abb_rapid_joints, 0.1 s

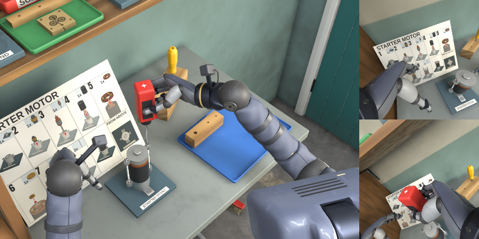R joints 49 18 -27 104 45 -64 79, 625 -6 332, 16 91 -38, 99 -17 0, 36, tips 15 19 125, 21 70 125, 4 70 125, -13 70 122, -28 66 109. L joints 41 23 -15 109 31 -97 48, 595 182 208, 9 -38 -92, -97 -24 0, 96, tips 15 12 123, 21 -106 124, 4 -106 125, -13 -107 122, -28 -104 102. Torso joints 736. Base. Camera -82 304 1145, 57 -33 -75, -49 -87 1
T_ROB_R: MoveAbsJ [48.8,18.3,-26.9,104.3,44.6,-63.7,79.1], vmax, fine, tool0;
T_ROB_R: g_MoveTo 36.0;
T_ROB_R: Set_thumb [14.5,18.8,124.5];
T_ROB_R: Set_index [21.2,69.6,125.2];
T_ROB_R: Set_middle [3.7,70.0,124.9];
T_ROB_R: Set_ring [-12.7,70.4,121.6];
T_ROB_R: Set_little [-28.2,65.9,109.0];
T_ROB_L: MoveAbsJ [40.9,23.3,-15.4,109.4,31.2,-97.4,48.2], vmax, fine, tool0;
T_ROB_L: g_MoveTo 96.0;
T_ROB_L: Set_thumb [15.1,12.0,123.1];
T_ROB_L: Set_index [21.1,-105.7,124.2];
T_ROB_L: Set_middle [4.0,-106.2,125.3];
T_ROB_L: Set_ring [-12.5,-106.9,121.5];
T_ROB_L: Set_little [-28.1,-104.4,102.2];
Set_torso [735.6];
Set_base [0.0,0.0,0.0];

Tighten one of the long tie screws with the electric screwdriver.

T_ROB_R: MoveAbsJ [48.5,18.3,-27.0,104.3,44.4,-63.3,78.9], vmax, fine, tool0;
T_ROB_R: g_MoveTo 21.6;
T_ROB_R: Set_thumb [13.8,51.8,114.5];
T_ROB_R: Set_index [20.3,53.2,121.3];
T_ROB_R: Set_middle [4.7,58.3,120.2];
T_ROB_R: Set_ring [-12.2,66.0,120.5];
T_ROB_R: Set_little [-27.9,65.5,109.0];
T_ROB_L: MoveAbsJ [40.9,23.3,-15.4,109.4,31.2,-97.4,48.1], vmax, fine, tool0;
